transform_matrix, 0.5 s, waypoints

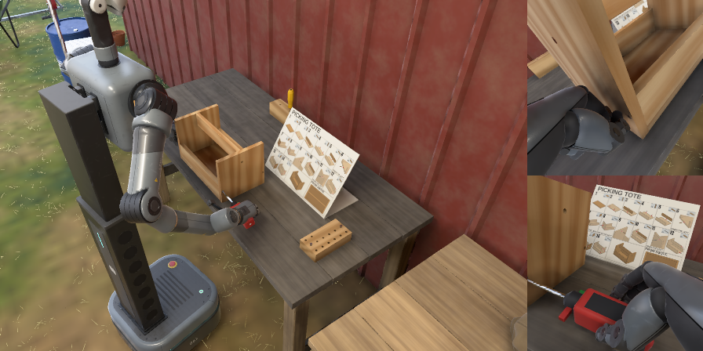R 274 -321 849, 25 42 -87, 97 -16 20, 35, tips 21 20 123, 26 72 125, 6 72 125, -15 71 121. L 386 247 827, -15 -20 -97, -81 58 1, 0, tips 37 -65 101, 25 -45 63, 6 -41 65, -13 -38 59. Base. Camera -480 -1200 2048, 53 54 -66, 70 -71 -1
right matrix: 0.057 0.967 0.247 0.274 0.894 -0.160 0.420 -0.321 0.445 0.196 -0.874 0.849; gripper: 0.035; thumb: 0.021 0.020 0.123; index: 0.026 0.072 0.125; middle: 0.006 0.072 0.125; ring: -0.015 0.071 0.121
left matrix: -0.562 -0.814 -0.147 0.386 -0.790 0.581 -0.195 0.247 0.244 0.007 -0.970 0.827; gripper: 0.000; thumb: 0.037 -0.065 0.101; index: 0.025 -0.045 0.063; middle: 0.006 -0.041 0.065; ring: -0.013 -0.038 0.059
base: 0.000 0.000 0.000

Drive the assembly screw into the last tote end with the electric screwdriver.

right matrix: 0.071 0.968 0.240 0.272 0.893 -0.169 0.418 -0.332 0.445 0.185 -0.876 0.849; gripper: 0.020; thumb: 0.029 0.074 0.094; index: 0.023 0.040 0.113; middle: 0.006 0.057 0.121; ring: -0.017 0.065 0.120
left matrix: -0.562 -0.814 -0.147 0.385 -0.790 0.581 -0.194 0.247 0.243 0.008 -0.970 0.827; gripper: 0.001; thumb: 0.037 -0.064 0.101; index: 0.025 -0.044 0.063; middle: 0.006 -0.041 0.064
